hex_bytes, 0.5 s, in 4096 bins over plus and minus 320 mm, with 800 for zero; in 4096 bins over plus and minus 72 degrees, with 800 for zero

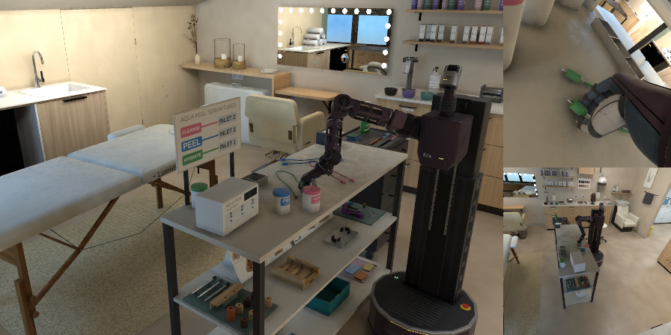R 251 842 1899, -2 100 0, -99 -2 16, 11, tips 13 30 102, 20 54 104, 5 53 103, -8 34 53, -18 33 49. Base. Camera 1713, 0 35 94, 100 0 0

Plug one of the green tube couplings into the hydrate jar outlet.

7FE804796800800800FFF8048227F67FF7DF7F97FB7E37FC8027FF7F17FF8007F1800800800
